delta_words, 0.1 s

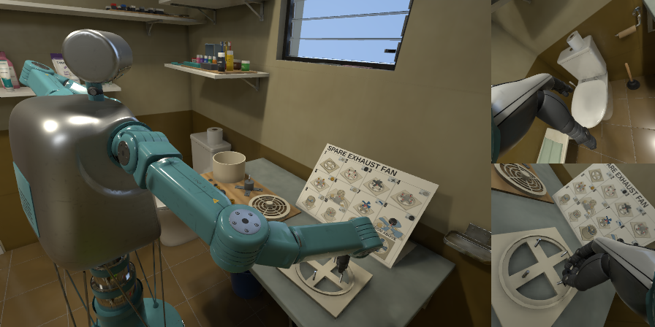R 299 558 529, -1 100 1, 46 0 89, 8, tips 16 34 124, 25 59 126, 6 55 125. L -540 470 1222, 0 100 0, -28 0 -96, 96, tips 15 12 123, 21 -106 124, 4 -106 125. Base. Camera 627, 2 42 91, 100 -4 0

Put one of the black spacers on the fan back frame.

R right 5 down 1 near 5 cw 1 close 8t501508497i498492497m500499499 L right 0
